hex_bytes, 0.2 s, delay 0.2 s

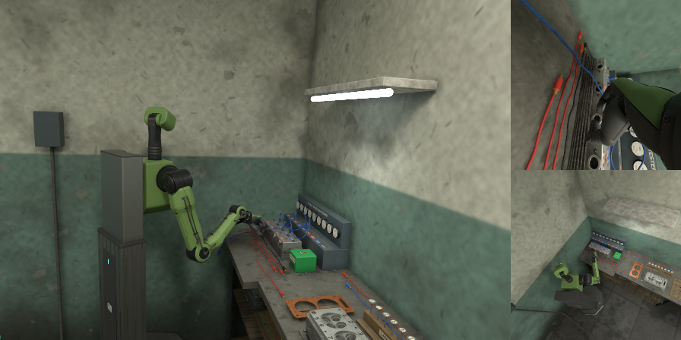R 75 634 1718, 67 73 -9, 22 -8 97, 14, tips 17 26 106, 17 68 108, 6 44 74, -10 40 66. Base. Camera 1513, 1 16 99, 100 -5 0

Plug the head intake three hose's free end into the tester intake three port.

80B7FF7F9800800800D8B8008008008008008008008008008008008006B07F292F
